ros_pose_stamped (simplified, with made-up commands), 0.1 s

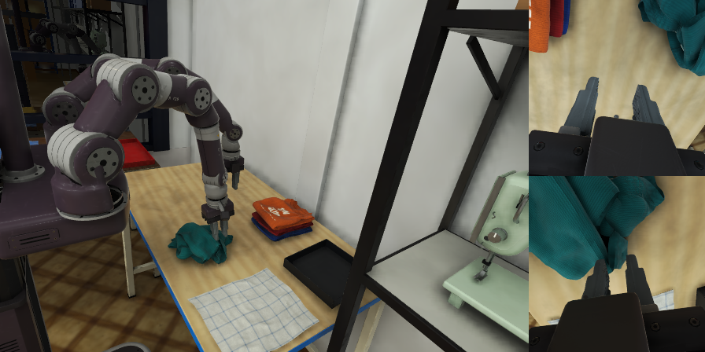R 431 -63 88, 13 0 -99, 99 0 13, 23. L 540 87 174, 1 0 -100, -100 0 -1, 43. Base. Camera 8 -829 711, 55 73 -41, 82 -56 11
right_pose: {position: {x: 0.4314, y: -0.0634, z: 0.0879}, orientation: {x: 0.706, y: 0.705, z: 0.044, w: 0.046}}
right_gripper: {position: 0.0231}
left_pose: {position: {x: 0.5399, y: 0.0866, z: 0.1744}, orientation: {x: -0.706, y: 0.709, z: -0.003, w: 0.003}}
left_gripper: {position: 0.0429}
base: {forward: 0.0000, left: 0.0000, turn_left: 0.000}

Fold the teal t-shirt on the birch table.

right_pose: {position: {x: 0.4322, y: -0.0621, z: 0.0795}, orientation: {x: 0.706, y: 0.705, z: 0.044, w: 0.046}}
left_pose: {position: {x: 0.5398, y: 0.0865, z: 0.1745}, orientation: {x: -0.706, y: 0.709, z: -0.003, w: 0.003}}
base: {forward: -0.0001, left: 0.0000, turn_left: 0.000}
